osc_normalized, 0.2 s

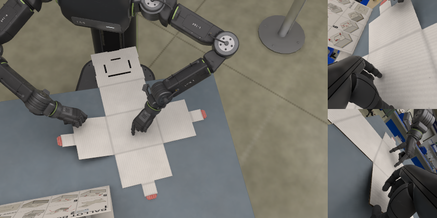R 473 -14 39, 14 14 -98, -26 96 10, 18, tips 14 17 92, 15 57 91, 5 36 62, -8 34 56, -17 33 50. L 432 230 14, 1 0 -100, -82 57 -1, 48, tips 10 2 105, 11 -78 106, 5 -37 53, -9 -36 47, -18 -35 43. Base. Camera 1067 343 1489, -44 -2 -90, -16 98 6

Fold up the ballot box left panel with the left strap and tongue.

[-0.040, 0.084, 0.161, 0.000, 0.000, 0.000, 0.94, -0.004, 0.014, -0.011, 0.000, 0.000, 0.000, 0.000, 0.000, 0.000, 0.000, 0.000, 0.000, 0.000, 0.000, 0.000, 0.000, 0.000, 0.000, 0.000, 0.000, 0.000, 0.21, -0.001, 0.015, -0.002, 0.003, -0.006, -0.001, 0.000, 0.000, 0.000, 0.000, 0.000, 0.000, 0.000, 0.000, 0.000, 0.000, 0.000, 0.000]
